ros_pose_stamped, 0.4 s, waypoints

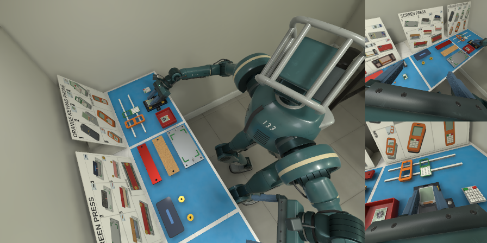R 537 -412 39, 81 20 -55, 24 -97 0, 35. L 280 321 332, 71 -34 -62, -49 -87 -8, 110. Base. Camera 430 344 988, -4 -51 -86, -97 22 -9
right_pose: {position: {x: 0.5366, y: -0.4123, z: 0.0390}, orientation: {x: -0.874, y: -0.109, z: -0.469, w: 0.056}}
right_gripper: {position: 0.0350}
left_pose: {position: {x: 0.2800, y: 0.3214, z: 0.3317}, orientation: {x: 0.865, y: -0.246, z: 0.431, w: 0.077}}
left_gripper: {position: 0.1100}
base: {forward: 0.0000, left: 0.0000, turn_left: 0.000}

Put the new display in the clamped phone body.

right_pose: {position: {x: 0.5369, y: -0.4122, z: 0.0352}, orientation: {x: -0.873, y: -0.112, z: -0.470, w: 0.058}}
right_gripper: {position: 0.0291}
base: {forward: -0.0001, left: -0.0002, turn_left: 0.000}
